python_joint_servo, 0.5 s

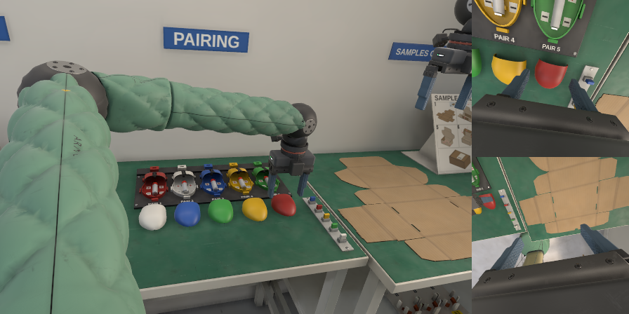R joints -16 126 25 111 124 -83 32, 644 -439 332, 0 0 -100, 0 -100 0, 110. L joints 99 14 -102 94 98 -79 74, 747 -135 50, 0 0 -100, -6 -100 0, 77. Torso joints 529. Base. Camera 123 217 494, 85 -27 -45, -26 -96 8
right.servo_j([-0.275, 2.202, 0.437, 1.934, 2.166, -1.441, 0.552])
right.gripper.move(0.110)
left.servo_j([1.726, 0.250, -1.789, 1.636, 1.707, -1.379, 1.295])
left.gripper.move(0.077)
torso.move(0.529)
base.move(0.000, 0.000, 0.000)

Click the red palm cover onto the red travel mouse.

left.servo_j([1.702, 0.246, -1.814, 1.633, 1.683, -1.349, 1.298])
